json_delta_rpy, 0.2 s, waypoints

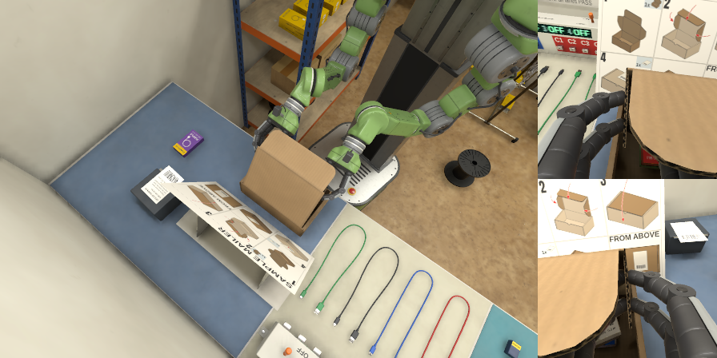R 624 -70 968, 87 14 -47, 13 -99 -6, 0, tips 19 -6 145, 18 6 144, -18 8 146, -18 -4 146. L 579 147 967, 86 22 -47, 28 -96 6, 0, tips 19 4 146, 18 -8 144, -18 -8 146, -18 4 146. Base. Camera 909 271 1763, -28 -30 -91, -76 65 2

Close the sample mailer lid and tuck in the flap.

{"right": {"position": {"x": -22.1, "y": -4.2, "z": -35.4}, "rotation": {"roll": 1.1, "pitch": -6.1, "yaw": 0.4}, "thumb": {"thumb_x": -0.2, "thumb_y": 24.3, "thumb_z": -15.0}, "index": {"index_x": 0.0, "index_y": -32.9, "index_z": -20.9}, "middle": {"middle_x": 0.0, "middle_y": -36.6, "middle_z": -25.6}, "ring": {"ring_x": 0.0, "ring_y": 33.1, "ring_z": -22.2}}, "left": {"position": {"x": -21.2, "y": -5.3, "z": -34.9}, "rotation": {"roll": 1.3, "pitch": -6.0, "yaw": -1.1}, "thumb": {"thumb_x": -0.3, "thumb_y": -26.2, "thumb_z": -16.5}, "index": {"index_x": 0.0, "index_y": 34.3, "index_z": -22.3}, "middle": {"middle_x": 0.0, "middle_y": 36.8, "middle_z": -25.8}, "ring": {"ring_x": 0.0, "ring_y": -32.1, "ring_z": -23.2}}, "base": {"forward": -0.1, "left": 0.0, "turn_left": 0.0}}
